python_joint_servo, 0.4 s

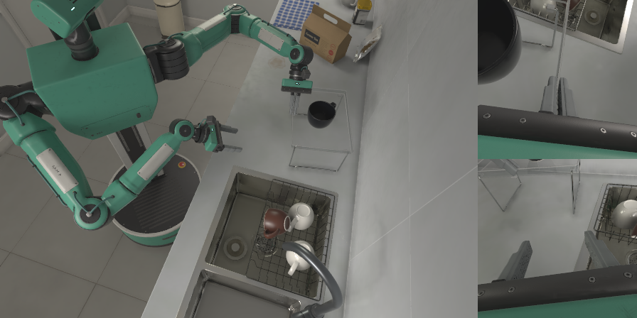R joints 63 -10 -86 106 -156 57 46, 365 357 982, 27 84 -47, 95 -30 1, 77. L joints 103 122 -98 111 114 -67 130, 349 615 992, 53 -37 -76, -56 -83 0, 3. Torso joints 610. Camera 929 59 1840, -48 26 -84, 47 88 1
right.servo_j([1.095, -0.170, -1.496, 1.842, -2.718, 0.994, 0.799])
right.gripper.move(0.077)
left.servo_j([1.801, 2.135, -1.718, 1.940, 1.995, -1.177, 2.268])
left.gripper.move(0.003)
torso.move(0.610)

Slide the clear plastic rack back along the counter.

right.servo_j([1.093, -0.169, -1.498, 1.842, -2.720, 0.992, 0.799])
left.servo_j([1.806, 2.080, -1.730, 1.861, 1.970, -1.140, 2.315])
left.gripper.move(0.000)
torso.move(0.612)
